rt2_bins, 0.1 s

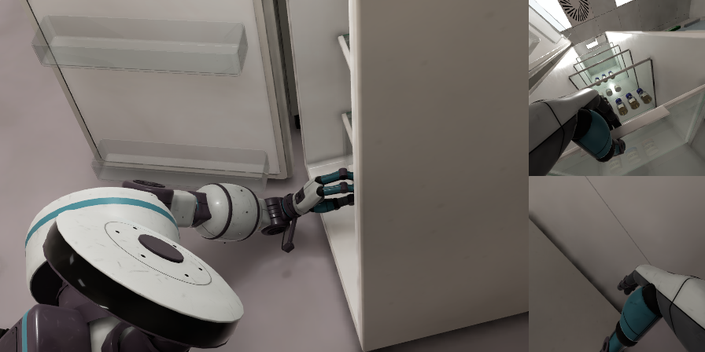R 855 -106 443, 7 95 -30, 100 -6 6, 119, tips 21 -14 152, 30 130 154, 6 130 155. L 678 573 246, 98 -18 -3, -2 1 -100, 23, tips 22 -40 153, 30 -80 155, 7 -87 152. Camera 396 -471 1829, 3 59 -81, 97 -21 -11

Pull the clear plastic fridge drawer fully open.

0 128 128 128 128 128 128 0 128 128 128 128 128 128 128 128 128 128 128 128 128 128 128 222 129 123 126 128 133 126 128 129 127
